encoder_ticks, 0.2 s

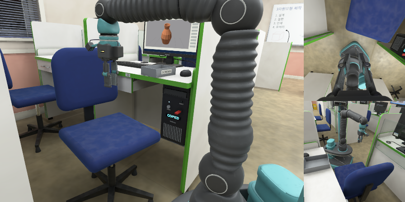R joints 40 -1 94 0 87 -4, 378 -265 803, -1 0 -100, -58 -82 1, 24. Torso joints 138. Camera 335 396 954, -16 -93 -32, -99 15 4
2499,2031,3121,2043,3043,1999,24,138

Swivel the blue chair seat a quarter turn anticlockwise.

2473,2067,3158,2051,2968,2132,8,138
